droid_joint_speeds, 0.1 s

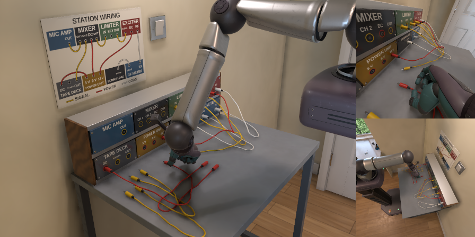R joints -3 89 34 87 69 -74 19, 542 109 27, 46 3 -89, 5 -100 0, 6, tips 18 32 107, 18 62 108, 7 43 74, -10 40 66, -21 39 60. Torso joints 851. Base. Camera -76 785 594, 61 -68 -41, -76 -65 -3

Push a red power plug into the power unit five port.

[0.01, 0.02, -0.02, -0.01, -0.02, 0.02, 0.01, 0.94, 0.000, 0.000, 0.000, 0.000, 0.000, 0.000, 0.000, 0.000, 0.000, 0.000, 0.000, 0.000, 0.000, 0.000, 0.000, 0.000, 0.000, 0.000, 0.00]
